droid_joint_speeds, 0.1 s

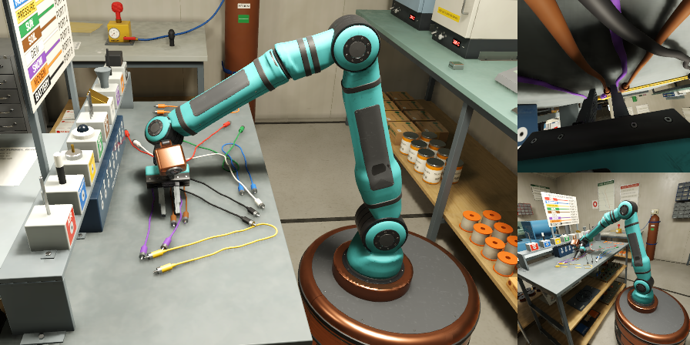R joints 3 12 111 55 78 -123, 695 142 815, -9 80 -59, -99 -11 0, 24. Base. Camera 594 1147 1521, -10 -86 -51, -99 10 4

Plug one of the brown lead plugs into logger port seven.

[-0.06, -0.03, 0.05, 0.03, -0.05, 0.01, 0.78, 0.000, 0.000, 0.00]
